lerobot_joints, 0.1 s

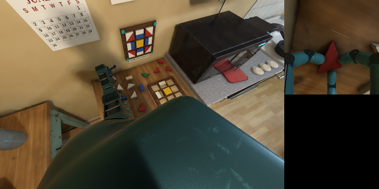R joints 20 44 46 -7 -50 -169, 633 -217 11, 1 0 -100, -88 48 -1, 32, tips 0 -24 137, 21 12 136, -21 12 137. Torso joints 726. Base. Head -46 62. Camera 74 -46 742, 32 -33 -89, -72 -69 0
{"j1.pos": 20.4, "j2.pos": 43.7, "j3.pos": 45.9, "j4.pos": -7.2, "j5.pos": -49.7, "j6.pos": -169.0, "grip.pos": 21, "thumb_x.pos": 0.0, "thumb_y.pos": -24.0, "thumb_z.pos": 136.6, "index_x.pos": 20.6, "index_y.pos": 11.9, "index_z.pos": 136.4, "middle_x.pos": -21.1, "middle_y.pos": 12.2, "middle_z.pos": 136.8, "t1.pos": 726.4, "forward.pos": 0.0, "left.pos": 0.0, "turn_left.pos": 0.0, "pan.pos": -46.2, "tilt.pos": 62.4}

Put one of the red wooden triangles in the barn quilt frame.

{"j1.pos": 20.4, "j2.pos": 43.8, "j3.pos": 45.6, "j4.pos": -7.2, "j5.pos": -49.6, "j6.pos": -168.9, "grip.pos": 11, "thumb_x.pos": 0.0, "thumb_y.pos": -21.0, "thumb_z.pos": 133.6, "index_x.pos": 14.6, "index_y.pos": 7.9, "index_z.pos": 132.4, "middle_x.pos": -14.1, "middle_y.pos": 8.2, "middle_z.pos": 131.8, "t1.pos": 726.4, "forward.pos": 0.0, "left.pos": 0.0, "turn_left.pos": 0.0, "pan.pos": -46.2, "tilt.pos": 62.4}
